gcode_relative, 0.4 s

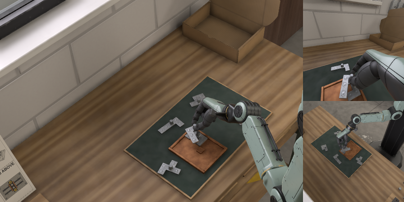R 593 -175 73, 34 43 -84, 78 -63 0, 1, tips 19 42 148, 21 69 151, 8 54 76, -14 52 67. Base. Camera -140 700 1479, 49 -45 -74, -71 -70 -5

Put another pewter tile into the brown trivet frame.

G91 G1 X3.5 Y47.2 Z-1.3 A-0.1 B-0.2 C22.2 S0.3
